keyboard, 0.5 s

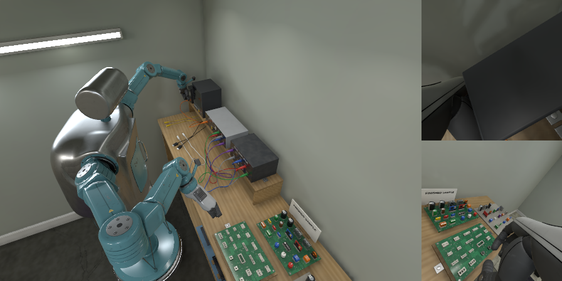R -27 720 480, 15 98 14, 68 0 -73, 11, tips 17 28 106, 18 66 108, 7 43 74. L -199 800 1485, 34 90 -29, 45 -42 -79, 2, tips 14 -35 106, 19 -58 109, 7 -45 62. Base. Camera 1743, -2 62 78, 100 4 0

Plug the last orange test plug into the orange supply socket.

L> a9 r13 s3 z12 thumb 2 6 0 index -1 -10 -1 middle 0 1 7
